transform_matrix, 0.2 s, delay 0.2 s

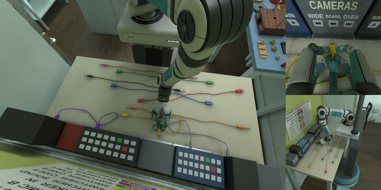R 458 139 16, 78 3 -63, -48 -61 -63, 24, tips 0 -28 146, 27 -9 147, 6 10 147, 12 -17 93, -11 -4 147. Base. Camera 598 126 735, -39 -15 -91, -21 97 -7
matrix: 0.404 -0.484 0.776 0.458 -0.791 -0.611 0.030 0.139 0.459 -0.626 -0.630 0.016; gripper: 0.024; thumb: 0.000 -0.028 0.146; index: 0.027 -0.009 0.147; middle: 0.006 0.010 0.147; ring: 0.012 -0.017 0.093; little: -0.011 -0.004 0.147
base: 0.000 0.000 0.000

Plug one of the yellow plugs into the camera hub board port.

matrix: 0.510 -0.529 0.678 0.462 -0.760 -0.646 0.068 0.141 0.402 -0.550 -0.731 0.022; gripper: 0.025; thumb: 0.000 -0.028 0.147; index: 0.027 -0.009 0.146; middle: 0.007 0.011 0.146
